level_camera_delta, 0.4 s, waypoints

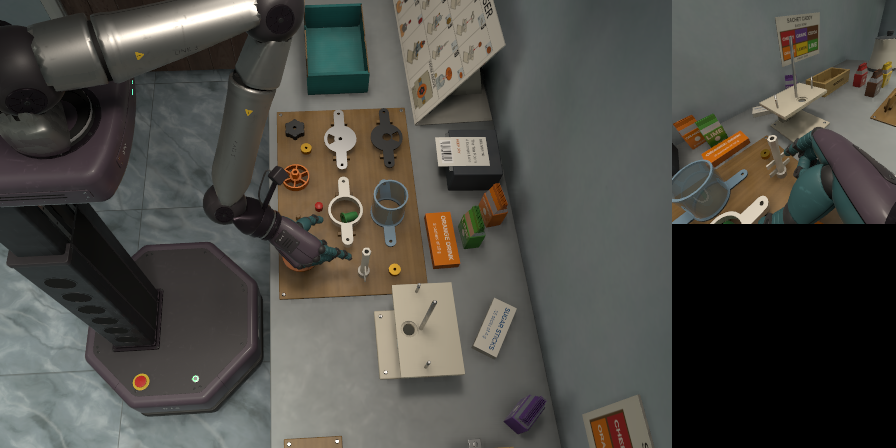R 8 1053 477, 58 71 39, 57 -1 -82, 58, tips 15 -5 124, 15 94 127, 6 44 74, -10 40 66, -22 39 60. Base. Camera 1163, 1 90 44, 100 -1 0

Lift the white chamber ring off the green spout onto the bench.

R500542587489495515501t500500500i500505498m500500500r500500500l500500500 B500500500
